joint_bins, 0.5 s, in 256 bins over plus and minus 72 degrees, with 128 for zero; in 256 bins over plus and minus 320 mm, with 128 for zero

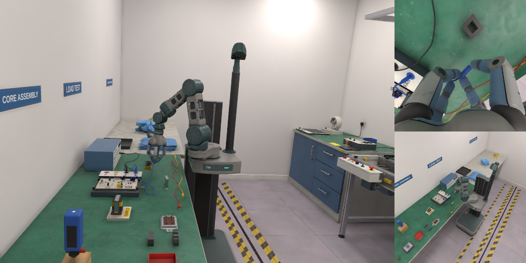R joints 32 94 5 136 -6 39 154, 62 -326 89, 6 -7 -100, 12 99 -6, 3, tips 0 -12 159, 44 0 157, 0 10 157, -32 0 157. Torso joints 576. Base. Camera 1808 -324 607, -97 14 -18, 13 99 6

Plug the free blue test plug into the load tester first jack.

131 147 120 133 98 106 80 0 128 128 128 128 128 128 128 128 128 128 128 128 128 128 128 128
